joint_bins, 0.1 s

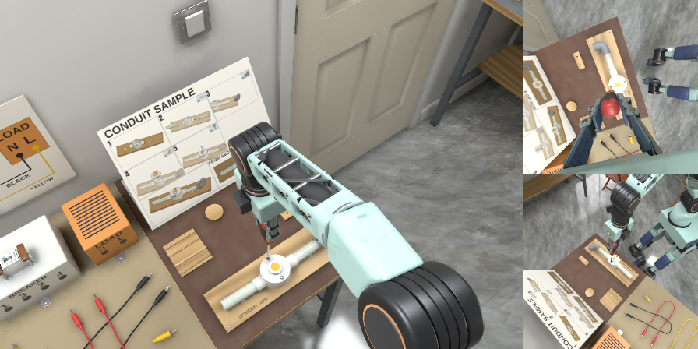R joints 12 24 28 93 -15 66 -88, 526 66 235, 2 -5 -100, -95 -30 0, 31. Torso joints 332. Camera 109 147 1082, 54 -10 -84, -21 -98 -2

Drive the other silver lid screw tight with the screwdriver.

124 128 122 126 131 130 155 50 128
